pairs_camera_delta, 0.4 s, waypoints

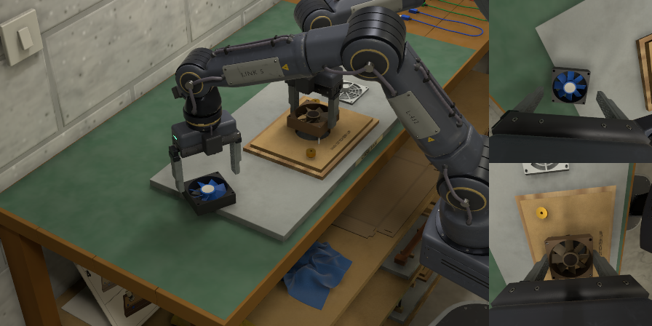R 143 -99 1672, 4 81 59, 82 31 -48, 79. L -69 24 1514, 4 81 59, 90 -29 34, 104. Base. Camera 986, -4 -81 -59

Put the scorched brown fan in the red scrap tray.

R: position x=+2 y=-41 z=-13 rotation rx=-0.3 ry=+0.2 rz=+0.1 grip=-10 | base forward=-1 left=+0 turn_left=+0.0
